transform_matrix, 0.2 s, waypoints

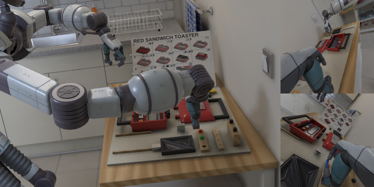R 852 -226 69, 2 0 -100, 3 100 0, 22, tips 24 29 134, 26 86 136, 9 55 82. L 515 314 179, 0 -1 -100, -75 66 0, 28, tips 24 -25 134, 24 -92 136, 9 -54 92. Base. Camera 740 -1639 754, -6 93 -35, 99 2 -11
right matrix: -0.999 0.029 0.015 0.852 0.029 1.000 0.003 -0.226 -0.015 0.003 -1.000 0.069; gripper: 0.022; thumb: 0.024 0.029 0.134; index: 0.026 0.086 0.136; middle: 0.009 0.055 0.082
left matrix: -0.664 -0.748 0.001 0.515 -0.748 0.664 -0.005 0.314 0.003 -0.005 -1.000 0.179; gripper: 0.028; thumb: 0.024 -0.025 0.134; index: 0.024 -0.092 0.136; middle: 0.009 -0.054 0.092
base: 0.000 0.000 0.000

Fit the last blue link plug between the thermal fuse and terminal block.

right matrix: -1.000 0.021 0.005 0.810 0.021 1.000 0.011 -0.190 -0.005 0.011 -1.000 0.076; gripper: 0.006; thumb: 0.025 0.041 0.130; index: 0.028 0.074 0.131; middle: 0.009 0.056 0.082
left matrix: -0.663 -0.748 0.001 0.515 -0.748 0.663 -0.004 0.314 0.002 -0.003 -1.000 0.178; index: 0.024 -0.092 0.135
